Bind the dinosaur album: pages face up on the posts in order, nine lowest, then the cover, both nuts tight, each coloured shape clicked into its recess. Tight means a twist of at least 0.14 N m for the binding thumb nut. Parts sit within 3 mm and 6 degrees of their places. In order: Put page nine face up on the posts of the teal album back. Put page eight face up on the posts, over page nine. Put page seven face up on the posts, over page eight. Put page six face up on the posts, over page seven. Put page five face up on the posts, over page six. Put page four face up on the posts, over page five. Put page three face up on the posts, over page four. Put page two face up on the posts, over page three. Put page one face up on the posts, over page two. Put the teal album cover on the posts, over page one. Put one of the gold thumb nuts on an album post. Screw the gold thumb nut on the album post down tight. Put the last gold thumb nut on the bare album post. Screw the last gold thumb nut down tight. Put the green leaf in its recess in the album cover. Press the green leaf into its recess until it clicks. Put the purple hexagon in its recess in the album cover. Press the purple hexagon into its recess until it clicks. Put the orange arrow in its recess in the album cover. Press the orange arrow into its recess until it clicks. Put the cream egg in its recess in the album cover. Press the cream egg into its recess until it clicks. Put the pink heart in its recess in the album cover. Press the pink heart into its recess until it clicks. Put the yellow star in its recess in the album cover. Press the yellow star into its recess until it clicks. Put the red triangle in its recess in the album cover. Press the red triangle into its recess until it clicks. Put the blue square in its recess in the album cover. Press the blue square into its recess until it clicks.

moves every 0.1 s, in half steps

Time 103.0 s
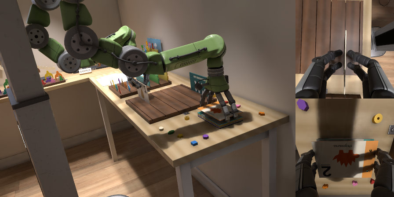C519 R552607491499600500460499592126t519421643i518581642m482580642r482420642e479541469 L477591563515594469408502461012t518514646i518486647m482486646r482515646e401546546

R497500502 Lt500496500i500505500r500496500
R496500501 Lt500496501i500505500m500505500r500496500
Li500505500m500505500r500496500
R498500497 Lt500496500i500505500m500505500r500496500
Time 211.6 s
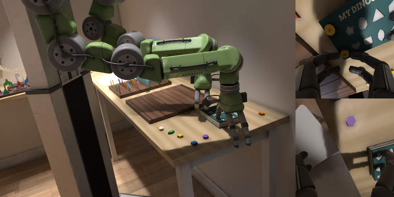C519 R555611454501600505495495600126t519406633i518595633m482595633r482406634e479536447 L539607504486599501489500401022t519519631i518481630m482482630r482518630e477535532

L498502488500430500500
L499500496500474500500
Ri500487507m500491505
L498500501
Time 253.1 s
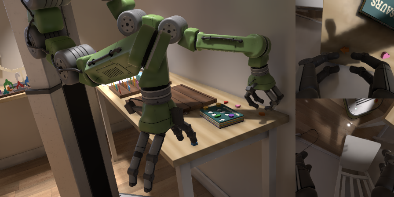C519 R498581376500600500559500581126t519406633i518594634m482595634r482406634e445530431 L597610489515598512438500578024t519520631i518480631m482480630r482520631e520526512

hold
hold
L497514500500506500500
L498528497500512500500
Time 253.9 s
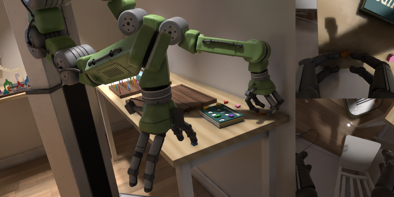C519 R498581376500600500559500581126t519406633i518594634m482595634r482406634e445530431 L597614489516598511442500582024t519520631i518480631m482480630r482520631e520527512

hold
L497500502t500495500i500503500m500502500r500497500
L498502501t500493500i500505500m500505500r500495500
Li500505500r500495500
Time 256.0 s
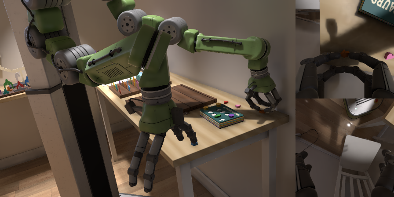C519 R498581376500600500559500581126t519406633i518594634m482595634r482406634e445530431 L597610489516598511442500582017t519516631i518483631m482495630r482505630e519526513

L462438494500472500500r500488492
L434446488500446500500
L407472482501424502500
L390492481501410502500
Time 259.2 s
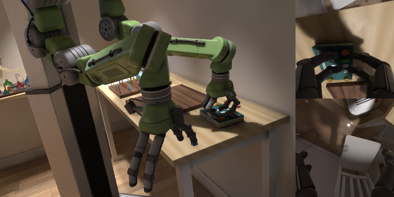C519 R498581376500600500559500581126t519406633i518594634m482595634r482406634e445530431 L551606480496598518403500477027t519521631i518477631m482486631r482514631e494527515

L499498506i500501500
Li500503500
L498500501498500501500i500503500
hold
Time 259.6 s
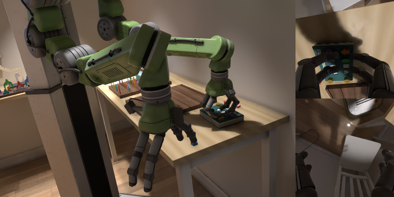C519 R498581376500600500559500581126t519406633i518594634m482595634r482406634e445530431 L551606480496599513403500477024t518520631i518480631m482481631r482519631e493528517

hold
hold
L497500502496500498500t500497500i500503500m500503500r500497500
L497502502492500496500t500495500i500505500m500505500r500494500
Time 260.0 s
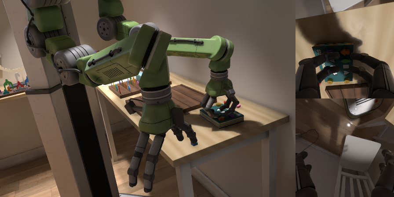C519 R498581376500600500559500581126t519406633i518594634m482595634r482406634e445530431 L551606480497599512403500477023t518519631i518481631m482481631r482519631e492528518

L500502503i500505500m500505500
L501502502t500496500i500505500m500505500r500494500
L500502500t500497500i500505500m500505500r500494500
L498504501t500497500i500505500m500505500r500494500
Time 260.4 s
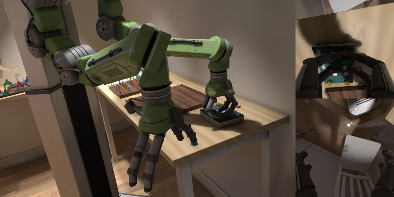C519 R498581376500600500559500581126t519406633i518594634m482595634r482406634e445530431 L551607480498599510403500477011t518514631i518486631m482487631r482512631e491529518

Lt500496500i500505500m500505500r500494500
L498504501t500496500i500505500m500505500r500494500
L497512502t500496500i500505500m500505500
L495520504t500496500i500505500m500505500
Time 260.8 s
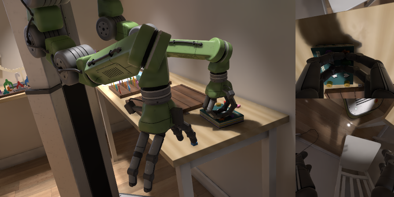C519 R498581376500600500559500581126t519406633i518594634m482595634r482406634e445530431 L551608480498600510403501477000t518509630i518492630m482492631r482506632e491529518

L495528507t500497500r500498499
L492534509t500497501
L492534509
hold
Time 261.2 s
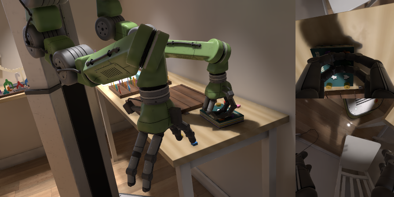C519 R497581376500600500559500581126t519406633i518594634m482595634r482406634e445530431 L551609480500600508403502477000t518507629i518494629m482494631r482506631e491530519

hold
L496514508t500504502i500495502m500496499r500505499
L497496505t500511502i500488502m500489499r500510499
L497474505t500516503i500484502m500488499r500511499
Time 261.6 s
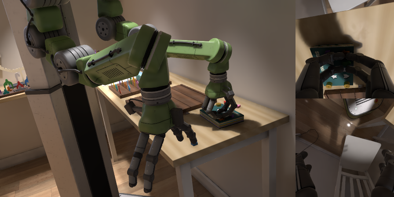C519 R498581376500600500559500581126t519406633i518594634m482595634r482406634e445530431 L551608480498600509403500477008t518512630i518489630m482488630r482512630e491530519

L485454504i500484502m500491500
L446458510500502500500t500504500i500494500
L406476516500504500500t500498499i500501500e430506541
Re502500499 L384492518500506500500e419526552
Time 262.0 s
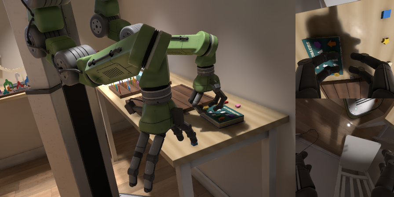C519 R498581376500600500559500581126t519406633i518594634m482595634r482406634e445530431 L538601482499600509402501479024t518519631i518480631m482482631r482518630e482528524

L380498519501506502500
L380502519501506502500
L383502520501504502500
L383502520501504502500
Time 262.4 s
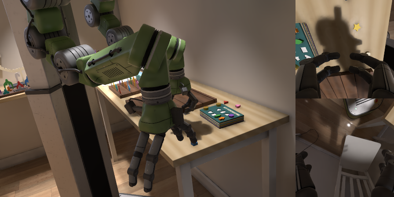C519 R498581376500600500559500581126t519406633i518594634m482595634r482406634e445530431 L513601486500600510402502482021t518518630i518481631m482482631r482518630e466529537

L383504520500506503500
L404518518
L433534512500502503500
L464542506
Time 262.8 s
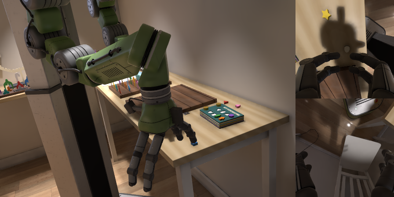C519 R498581376500600500559500581126t519406633i518594634m482595634r482406634e445530431 L495606489500600510401501485021t518518630i518482631m482482631r482518630e460526548

L487540503
L497524500
L498510501
hold
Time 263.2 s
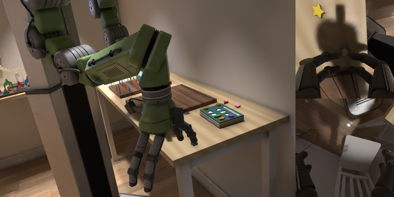C519 R498581376500600500559500581126t519406633i518594634m482595634r482406634e445530431 L494610489499599510401500485021t518518630i518482631m482482631r482518630e460528548

hold
hold
L500516503500498500500
L500528503
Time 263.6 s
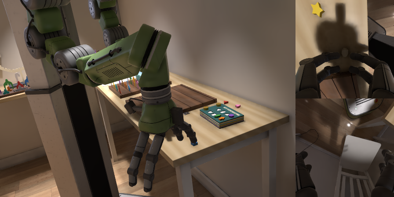C519 R498581376500600500559500581126t519406633i518594634m482595634r482406634e445530431 L494612489499600510401500485021t518518630i518482631m482482631r482518630e460529548

Re500498500 L498522501500498500500e500524500
hold
hold
hold
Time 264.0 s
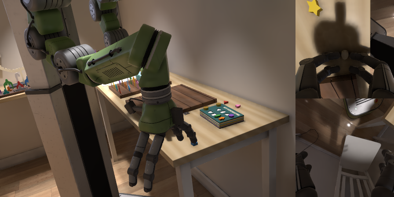C519 R498581376500600500559500581126t519406633i518594634m482595634r482406634e445530431 L494614489499599510401500484021t518518630i518482631m482482631r482518630e460532548

L500502503t500497500i500503500m500503500r500497500
Lt500495500i500505500m500505500r500495500
Li500505500
Lt500496500i500505500m500505500r500495500
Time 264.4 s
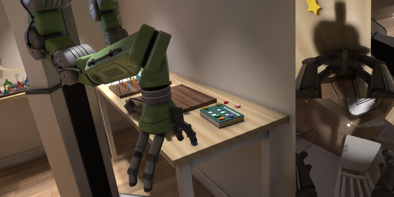C519 R498581376500600500559500581126t519406633i518594634m482595634r482406634e445530431 L494615489499599510401500484013t518514630i518485631m482485631r482514630e460532548

Lt500502500i500502500m500505500r500495500
Li500500499m500505500r500495500
Li500500499m500505500r500495500
Lm500505500r500495500
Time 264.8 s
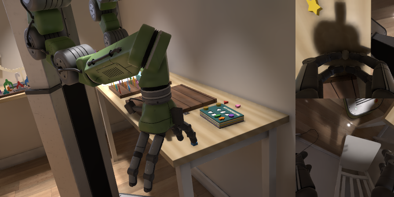C519 R498581376500600500559500581126t519406633i518594634m482595634r482406634e445530431 L494615489499599510401500484014t518516630i518486630m482491631r482509630e460532548

Lm500505500r500495500
Lt500497499i500504498m500503498r500497498
Lt500493497i500509496m500507495r500493495
Lt500494500i500504500m500503499r500498499
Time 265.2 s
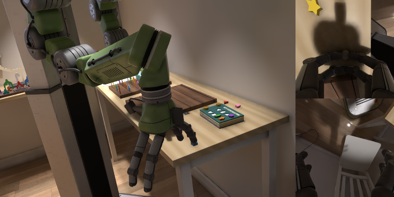C519 R498581376500600500559500581126t519406633i518594634m482595634r482406634e445530431 L494615489499599510401500484011t518514630i518487630m482494630r482506630e460532548

Lt500498500i500502500m500503499r500497499
L498498501t500495498i500507497m500507497r500493497
L498498501t500492495i500512493m500512493r500488493
L500496500i500513492m500512492r500488492
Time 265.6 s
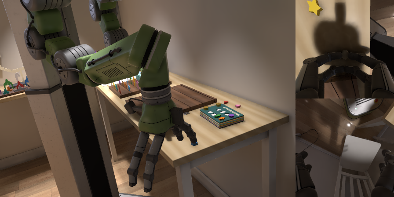C519 R498581376500600500559500581126t519406633i518594634m482595634r482406634e445530431 L494614489499600510401500484011t518514631i518487631m482494631r482506630e460532548

L498494501t500491495i500514492m500513492r500487492
L498484501
L498462501
L512444503500506500500
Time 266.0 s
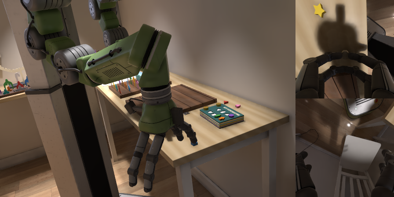C519 R498581376500600500559500581126t519406633i518594634m482595634r482406634e445530431 L495608489499600510401500484011t518514631i518487631m482494630r482505630e460530549

L547440504500524500500
L581452505500544500500
L607474506502558499500
L620494509502564499500
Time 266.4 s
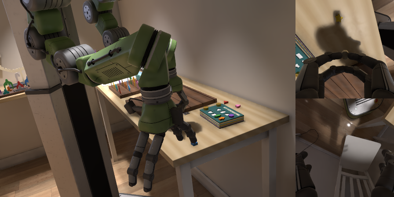C519 R498581376500600500559500581126t519406633i518594634m482595634r482406634e445530431 L513600490502600510402500518011t518514631i518487631m482494630r482505630e461530543

L624500508502570499500
L627498509502576499500
L627498509500582497500
L626498510500586497500
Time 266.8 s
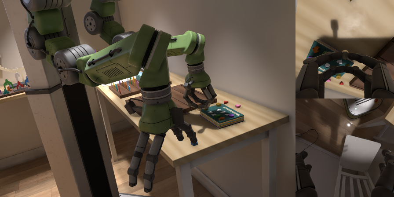C519 R498581376500600500559500581126t519406633i518594634m482595634r482406634e445530431 L540600492506600507427500569011t518514631i518487631m482494630r482505630e472535533

L623500509500586497500
L606502508499576498500
L573512505500552497500
L541518503500530497500
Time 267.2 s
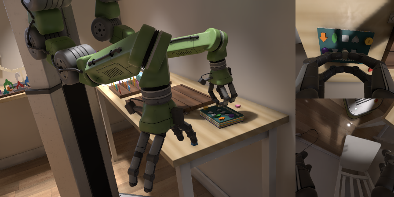C519 R498581376500600500559500581126t519406633i518594634m482595634r482406634e445530431 L560602493509600504466499594011t518514631i518487631m482494630r482505630e485537527

L514512502
L503504500
hold
hold
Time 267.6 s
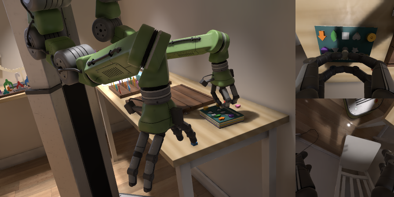C519 R498581376500600500559500581126t519406633i518594634m482595634r482406634e445530431 L561603493510599503469500595011t518514631i518487631m482494630r482505630e487538526

hold
L498512501e500492500
Re500494500 L497522502500498500500e500498500
L496524501
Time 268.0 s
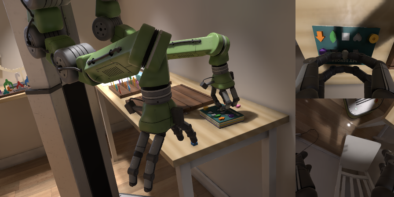C519 R498581376500600500559500581126t519406633i518594634m482595634r482406634e445529431 L561607493509600503468500595011t518514631i518487631m482494630r482505630e487538526

L498518501
L500508500
hold
L498502501
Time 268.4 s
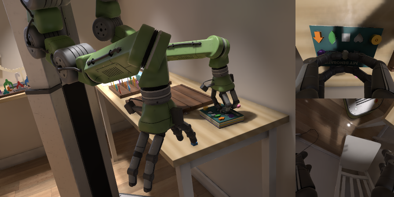C519 R498581376500600500559500581126t519406633i518594634m482595634r482406634e445529431 L561608493509599503468500595011t518514631i518487631m482494630r482505630e487539526

hold
Lt500493496i500511495m500510495r500490495
L498500501t500497498i500504498m500504498r500496498
Lt500501500i500499500m500499500r500501500
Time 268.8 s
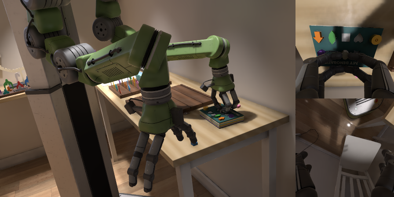C519 R498581376500600500559500581126t519406633i518594634m482595634r482406634e445529431 L561608493509599503468500595011t518514631i518487631m482494631r482505630e487539526

L498498501t500502500
L498496501t500503500i500497500m500498499r500502499
L498492501t500504500i500496500m500495499r500505499
L498488501i500496500m500491500r500509500
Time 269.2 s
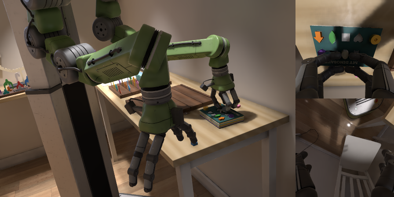C519 R498581376500600500559500581126t519406633i518594634m482595634r482406634e445529431 L561607493509599503468500595017t518517631i518484631m482491630r482509630e487538526

L501488502501500494500t500501500i500498500
L504490502501500492500t500499500i500500499r500506501
L502494503501500494500i500501500
L500498503
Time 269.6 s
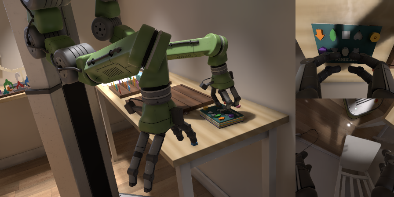C519 R498581376500600500559500581126t519406633i518594634m482595634r482406634e445529431 L562606493513599504468501595018t518517631i518483630m482484631r482516631e485538527

hold
hold
L500502503501500504500t501494500i500505500m500505500r500495500
L500506503499500508500
L500506503i500505500m500505500r500495500
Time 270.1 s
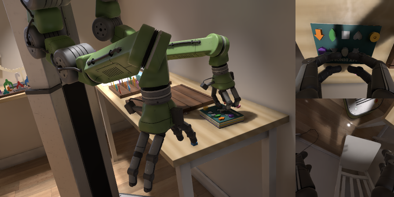C519 R498581376500600500559500581126t519406633i518594634m482595634r482406634e445529431 L562607494510599504468499595010t519513631i518486631m482487631r482513631e487538526

L500504503t500496500i500505500m500505500r500495500
L498504501t500497500i500505500m500505500r500495500
L498506501t500497500i500505500m500505500r500495500
L497512502t500496500i500505500m500506500r500495500
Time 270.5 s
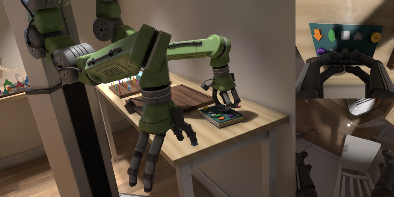C519 R498581376500600500559500581126t519406633i518594634m482595634r482406634e445529431 L562608494510599504468500595000t519508631i518492631m482492631r482508631e487538526

L495520504t500496500i500504500
L494530505t500501500i500501500m500502499r500498499
L492538506t500494496i500512493m500514490r500486490
L492536506t500486490i500523483m500524479r500475479
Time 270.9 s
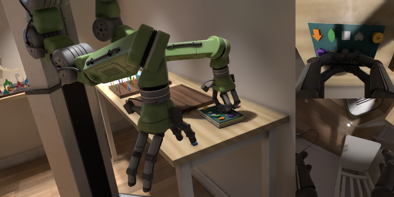C519 R497581376500600500559500581126t519406633i518594634m482595634r482406634e445529431 L562609494510599503468501595000t519506627i518494627m482494631r482506631e488539526

L492534506t500481487i500529477m500530471r500470471
Lt500482489i500528480r500471473
Lm500529473
L492528506m500529474r500471475
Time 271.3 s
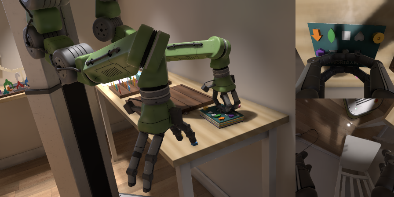C519 R497581376500600500559500581126t519406633i518594634m482595634r482406634e445529431 L562609494509600502468501595000t519505626i518495626m482495630r482505629e488539526

L494514505t500489494i500520488m500521482r500479483
L497494502t500502501i500503499m500503495r500497495
L498474504t500512503i500489503m500489500r500511500
L505454509500494497500t500512503i500487503m500487501r500513501
